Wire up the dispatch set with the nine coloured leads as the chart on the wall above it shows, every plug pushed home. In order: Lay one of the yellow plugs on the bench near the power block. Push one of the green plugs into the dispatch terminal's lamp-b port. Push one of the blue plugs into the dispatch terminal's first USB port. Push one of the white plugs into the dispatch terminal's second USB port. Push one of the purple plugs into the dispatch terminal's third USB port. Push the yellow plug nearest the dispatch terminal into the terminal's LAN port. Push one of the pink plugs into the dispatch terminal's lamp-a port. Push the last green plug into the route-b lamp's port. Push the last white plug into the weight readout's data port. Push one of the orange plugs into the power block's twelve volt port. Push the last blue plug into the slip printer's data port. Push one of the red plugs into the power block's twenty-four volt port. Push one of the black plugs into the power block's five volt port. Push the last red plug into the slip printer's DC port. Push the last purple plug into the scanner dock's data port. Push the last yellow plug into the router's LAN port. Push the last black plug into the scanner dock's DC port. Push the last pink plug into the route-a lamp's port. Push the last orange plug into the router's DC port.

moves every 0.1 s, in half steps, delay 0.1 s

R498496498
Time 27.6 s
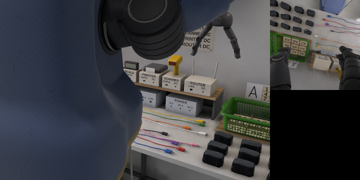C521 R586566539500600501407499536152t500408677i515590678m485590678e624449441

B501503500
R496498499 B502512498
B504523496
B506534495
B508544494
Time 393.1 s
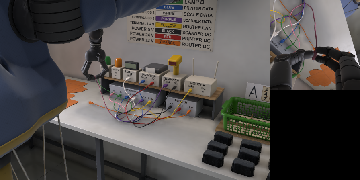C521 R446619612493599511406497467005t500485658i515512658m485512660e538501547

R518496526502536499500e498508501
R517496527500536500500
R517498527500536500500
R517496527502538499500
R516498526502538499500
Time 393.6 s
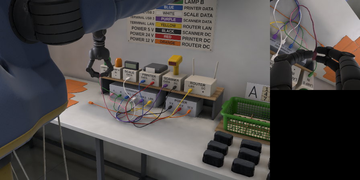C521 R452619620497599513400497501005t500485658i515512658m485512660e537502548

R517498527502536499500
R517500527502536499500
R518500526502536499500
R520508532500532500500e491512511
R524516542500528500500e489516512
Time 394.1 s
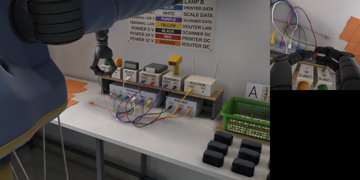C521 R458620628501599513406496534005t500485658i515512658m485512660e536505550

R528526546502518499500e488522514
R529532545502508499500e489528512
R522520538502502499500e493516507
R512512524
R505504511
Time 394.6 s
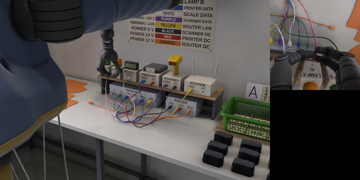C521 R464627638502599513409497542005t500485658i515512658m485512660e533509553

R502500506
hold
hold
hold
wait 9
R502498506
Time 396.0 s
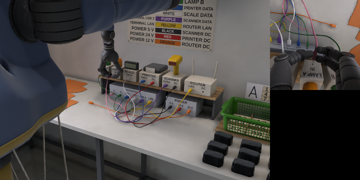C521 R465627639503599513409497541005t500485658i515512658m485512660e533509553

R508498514498500501500
R506500513
R503504508
R499504506
R499502506
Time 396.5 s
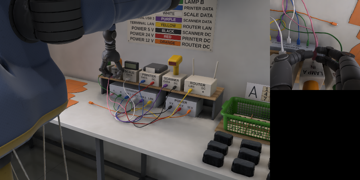C521 R467628642502599512409496541005t500485658i515512658m485512660e532511554

R501500504
R501500504
R501500504
R502498506
R502498506
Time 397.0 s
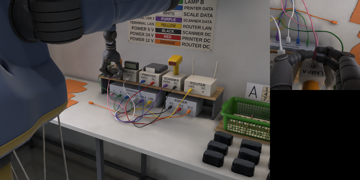C521 R467628643502599513409496541005t500485658i515512659m485512660e532511554

R502498506
hold
hold
hold
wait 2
R502498506
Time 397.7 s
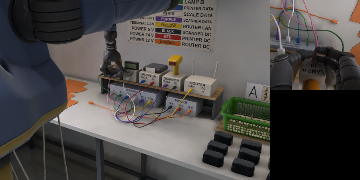C521 R468628644502599513409496542005t500485658i515512659m485512660e532511554

R505498511
R506498513
R508498514
R506498513
R504498509
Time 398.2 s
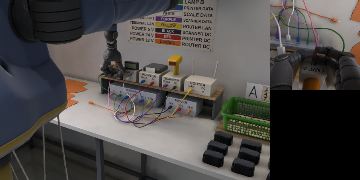C521 R468628645502599513409496541005t500485658i515512658m485512660e531511554

hold
hold
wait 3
R501496504
R497496500i500491496
Rt500509494i500495497m500492495
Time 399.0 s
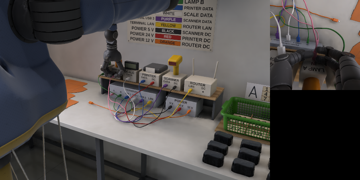C521 R468628645502599513409496541005t500485658i515512658m485512660e531511554

Rt500502498i500501500m500500498
R497496500t500497500i500506502m500505500
Rt500496500i500506502m500506500
Rt500496500i500506502m500506500
Ri500502500
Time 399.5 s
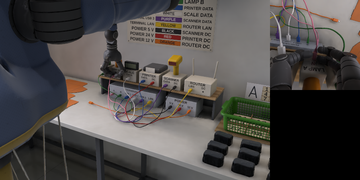C521 R469628645502599513409496541014t500481658i515518660m485517660e531511554

Rt500499500m500504501
R496498498
R494498495
R492498489
R491498487m500499500
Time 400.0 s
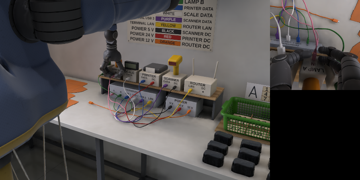C521 R468628644502599513409496541017t500480658i515518660m485520660e532511554

R492498489m500498499
hold
Rm500498500
Rt500504500i500496500m500496500
R496496498t500505500i500495500m500496500
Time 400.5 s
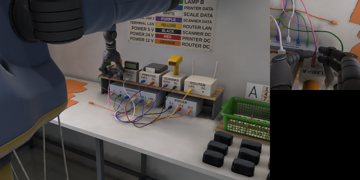C521 R467628643502599513409496541015t500481658i515518660m485518660e532511554

Rm500495500
Rt500504500i500495500m500495500
Rt500498500i500495500m500495500
Ri500495500m500501500
Ri500495500
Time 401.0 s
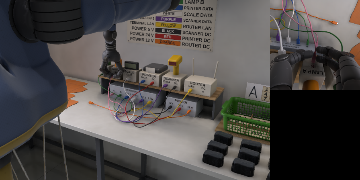C521 R467628643502599513409496541007t500482659i515511660m485513660e532511554

Ri500495500
Ri500494500
Ri500494499
Rt500504499i500497498m500497499
Rt500510496i500494495m500493497
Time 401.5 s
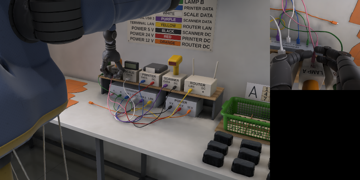C521 R467628643502599513409496542006t500482659i515506661m485514660e532511554

Rt500514493i500490493m500489495
Rt500514492i500489493m500490495
Rt500514492m500490495
Ri500489494
Rm500489495
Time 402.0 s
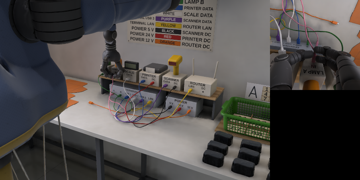C521 R467628643502599513409496542001t500485659i515505660m485512659e532511554

hold
Rt500514492
hold
R500498503t500515491
R501498504
R502498506
R501498509
hold
Ri500489494
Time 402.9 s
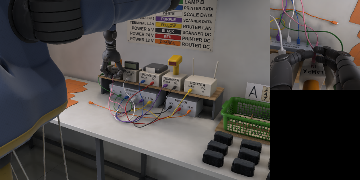C521 R467628643502599513409496542001t500485659i515504660m485512660e532511554

hold
hold
Rm500488494
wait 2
R500498503
R497496500m500489494
Rt500510494i500496496m500493496
Rt500501498i500508499m500502499
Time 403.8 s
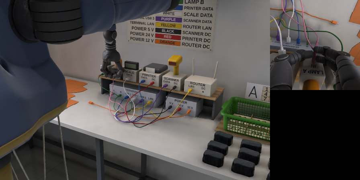C521 R467628643502599513409496542001t500485659i515504660m485512660e532511554

Rt500494499i500515500m500508500
Rt500493500i500515500m500509500
Rt500493501i500512501m500508501
Rt500497501i500505501m500503501
Ri500501500
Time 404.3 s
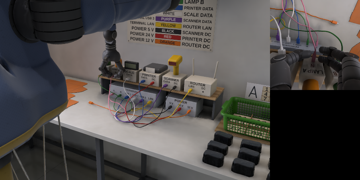C521 R467628643502599513409496542022t500477659i515522660m485521660e532511554

R497494495i500499500
R493480490t500501500e502486496
R487466482
R477462464
R469466453
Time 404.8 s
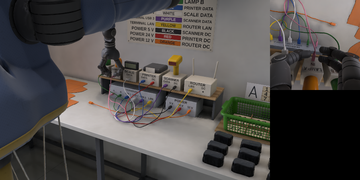C521 R465622639502599513409496541020t500478659i515521660m485521660e533507552

R474476460
R482484474
R488490486e497488502
R493494493e494476502
R495496496e496484501
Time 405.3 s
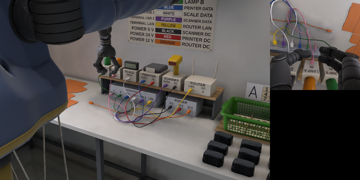C521 R461619633502599513409496542020t500478659i515521660m485521660e534502551

Re500502500
hold
hold
hold
hold
R485494482
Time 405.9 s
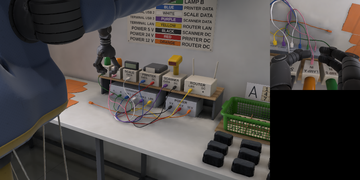C521 R461619632502599513409496541020t500478659i515521660m485521660e534502551

R474494462500496500500
R460498450500486500500
R449502445500474500500
R447504452499468498500
R451508461499464498500e491500509
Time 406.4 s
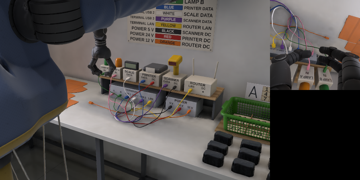C521 R452619621500599513404497529020t500478659i515521660m485521660e534502551

R454510466500464500500e490498507
R455510468498464501500
R459514470498464501500
R464514476500464500500
R468524486500464500500
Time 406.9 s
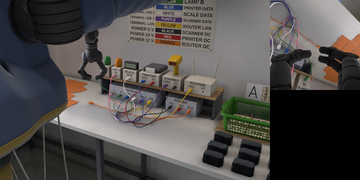C521 R440623613497599512400497495020t500478659i515521660m485521660e531502553

R475530496500464500500
R478534501498464501500
R479534505500464500500e486516512
R481534504500462500500
R481534504500464500500
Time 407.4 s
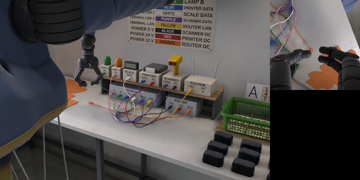C521 R434632613493599510408498462020t500478659i515521660m485521660e527507557

R481534504500464500500
R481536504500464500500
R482536505500464500500
R482536505500464500500
R484538509502464499500e483516514
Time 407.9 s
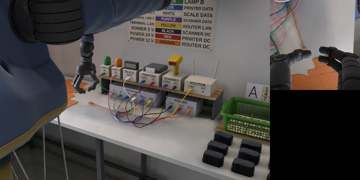C521 R430642614490599507426497433020t500478659i515521660m485521660e523512561

R492540516502466499500t500498500i500502500m500502500e479518515
R505544535500472500500e480524514
R519548548500478500500e484530512
R526538555501486502500e489522508
R529536548503492500500
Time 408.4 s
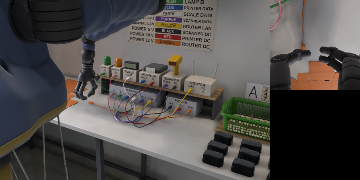C521 R431654623489599504447497416024t500476659i515523660m485522660e517517564

R523522536503496500500
R513512522502498499500
R506504513
R501502504
R498500501
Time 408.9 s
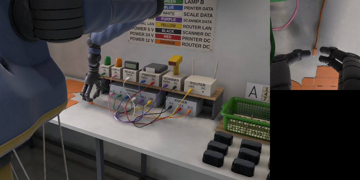C521 R436659630489599504449498414024t500476659i515523660m485523660e516519565

hold
hold
R499498498500498500500
hold
hold
hold
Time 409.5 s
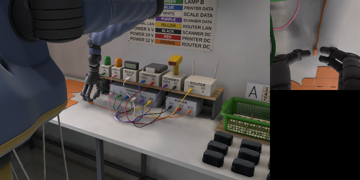C521 R436659631489599504450498413024t500476659i515523660m485523660e516519565

hold
R496504498500494500500
R493512497498490501500
R493518497498490501500
R496522498500494500500
R497520500
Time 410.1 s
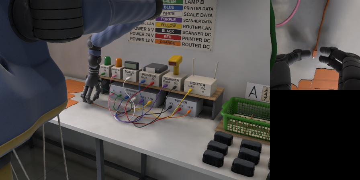C521 R436663630488599503455497411024t500476659i515523660m485523660e515522566

R499516498
R499510498
hold
R497504500t500499500
hold
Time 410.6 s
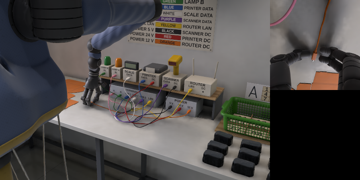C521 R436666630488599503456497410024t500476658i515523659m485523660e515524566

hold
Ri500501502
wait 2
R500500500t500499501
Rt500503501i500497502m500495500
R500500500t500505500i500496501
Rm500495500
Rt500504500i500496501m500494500
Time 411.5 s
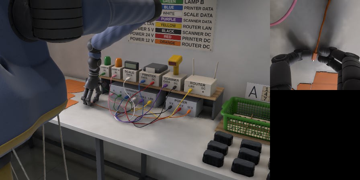C521 R436666630488599503456497410017t500480658i515520659m485518660e514524566

Rt500503500i500496501m500494500
Rt500503500i500496501m500494500
Rt500503500i500496501m500494500
Rt500499500i500496501m500499499
Ri500496501
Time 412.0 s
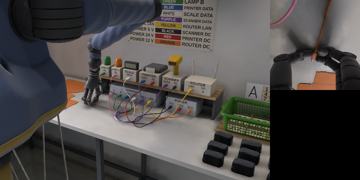C521 R436666630488599503456497410008t500483659i515515660m485512661e515524566

Rt500502499i500499500m500496498
Rt500508496i500496498m500492497
Rt500513493i500492496m500488495
Rt500514492i500491495m500488493
hold
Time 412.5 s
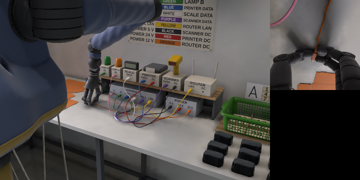C521 R436666631488599503456497410006t500483658i515512659m485511660e515524566

Rt500514492m500487493
Ri500492496
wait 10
R497490495
R498478490
R498462472
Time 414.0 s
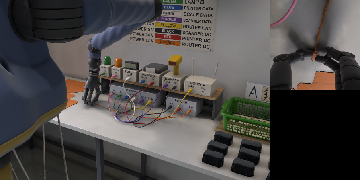C521 R436664630488599503456497410006t500484658i515512658m485511660e516522565

R495454452500496500500e526466484
R493458424500488500500e532460480
R494468404500482500500
R491476394500482500500
R489484390499484498500
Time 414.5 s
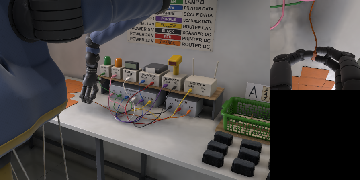C521 R435655609488599503465499406006t500484658i515512658m485511660e525514559

R487488392497486500500e529490479
R487490392498488501500e525492480
R491492389498490501500e528494478
R498492389497492500500
R505490392
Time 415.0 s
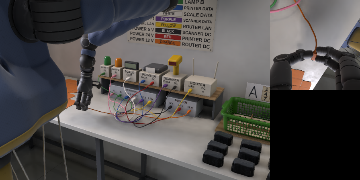C521 R433653579488599502475499403006t500484658i515512658m485511660e532511554

R511490394
R528490397498506501500e546500458
R545490405497516500500
R563488419497526500500
R576488434497532500500
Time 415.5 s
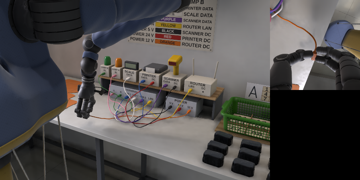C521 R443650553488599503465498406006t500484658i515512658m485511660e546511541

R583490444498536501500e585492399
R581488448498536501500
R582486450497536500500
R581484455497536500500
R580482461498536501500e563486377
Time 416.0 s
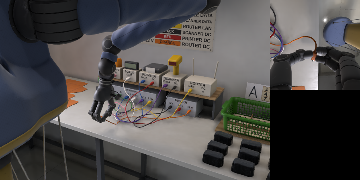C521 R466647540488599505436496423006t500484658i515512658m485511660e567509512

R580482464498536501500
R577480468498536501500
R577480470497536500500
R568480474499532498500e537518376
R557484480499526498500e532540382
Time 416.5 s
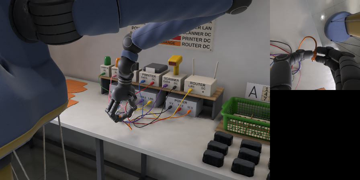C521 R487642531489599508415495448006t500484658i515512658m485511660e581508478

R538490485500518500500e520540410
R523492491500512500500e512524438
R511494495499506498500e506516467
R503496498499504498500e503506483
R499498498
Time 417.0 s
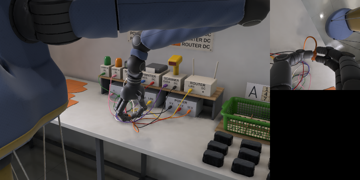C521 R494641529489599509410494458006t500484659i515512658m485511660e584514464

hold
hold
hold
hold
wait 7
R516502488500504500500
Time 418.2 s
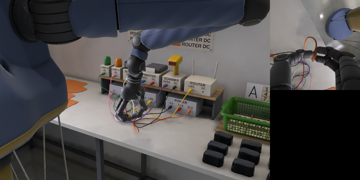C521 R494641529490599509409494458006t500484659i515512658m485511660e584514464

R537506476500510500500e510524417
R555510464500516500500
R568514454500520500500e505536364
R580516451500522500500e498530355
R585516447500524500500e488522354
